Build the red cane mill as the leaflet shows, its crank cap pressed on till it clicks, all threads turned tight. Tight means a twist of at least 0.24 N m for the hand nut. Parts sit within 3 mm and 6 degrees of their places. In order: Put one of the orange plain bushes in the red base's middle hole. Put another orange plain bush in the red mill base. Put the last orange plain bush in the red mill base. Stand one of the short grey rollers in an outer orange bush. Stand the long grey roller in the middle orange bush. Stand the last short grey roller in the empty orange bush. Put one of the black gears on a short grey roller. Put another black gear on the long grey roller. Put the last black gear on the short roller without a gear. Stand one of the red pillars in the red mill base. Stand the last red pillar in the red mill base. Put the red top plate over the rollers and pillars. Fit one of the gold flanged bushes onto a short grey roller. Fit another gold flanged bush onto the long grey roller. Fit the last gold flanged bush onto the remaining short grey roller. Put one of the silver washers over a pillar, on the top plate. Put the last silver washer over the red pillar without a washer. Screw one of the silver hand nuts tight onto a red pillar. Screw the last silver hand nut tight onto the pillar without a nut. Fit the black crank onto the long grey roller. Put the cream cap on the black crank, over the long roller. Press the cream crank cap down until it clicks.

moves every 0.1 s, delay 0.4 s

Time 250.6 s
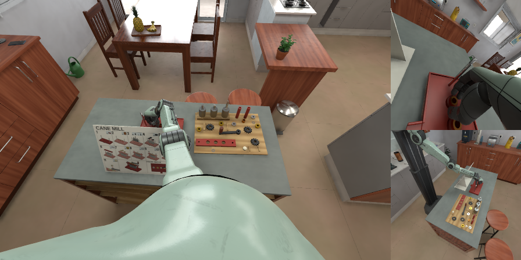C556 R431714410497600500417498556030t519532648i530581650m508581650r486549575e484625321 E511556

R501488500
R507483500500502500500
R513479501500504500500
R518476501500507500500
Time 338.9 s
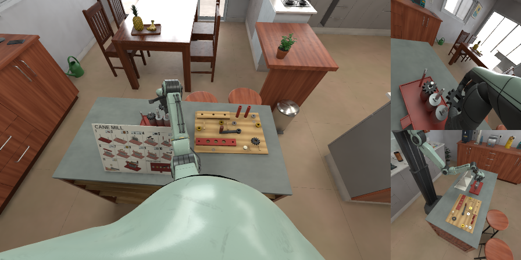C556 R450671410494600497455500589027t522524631i522588632m508554576r486552568e490640307 E511556

R501503500
hold
R500500500
hold
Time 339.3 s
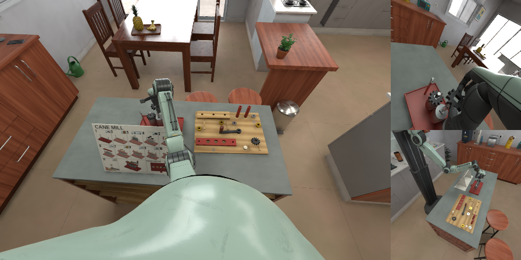C556 R444673410494600497454500589027t522524631i522588632m508554576r486552568e488639307 E511556

hold
R501502499499501500500
R501507499
R501514499499501500500
R500520500
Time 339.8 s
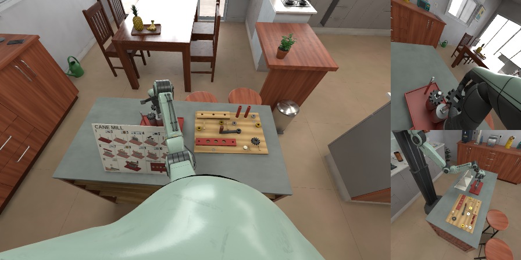C556 R444674410494600497454500589027t522524631i522588632m508554576r486552568e489639307 E511556

R500526500
R500529500
R501527499
R501520499
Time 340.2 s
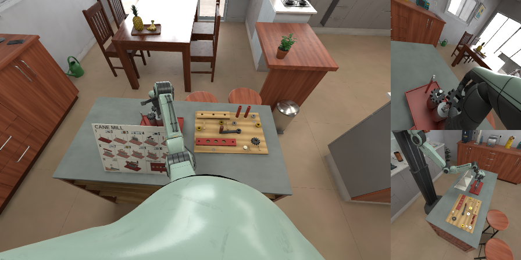C556 R444678409494600495455501589027t522524631i522588632m508554576r486552568e489640306 E511556

R500512499
R500505500i503479492
R500502500
R500501501
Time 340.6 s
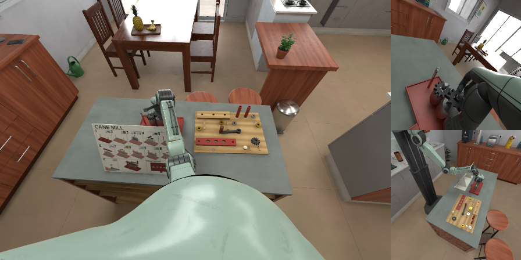C556 R444691409494600495455502589027t522524631i522588632m508554576r486552568e489641305 E511556

R500500500500499501500
R500500499500498501500
R500500499500499500500
R500500499500502500500
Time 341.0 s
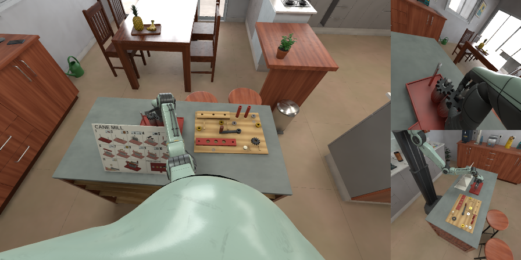C556 R444693409494600495455501589027t522524631i522588632m508554576r486552568e489641305 E511556

R500499500500503500500
hold
R500499501
R500500501500499500500
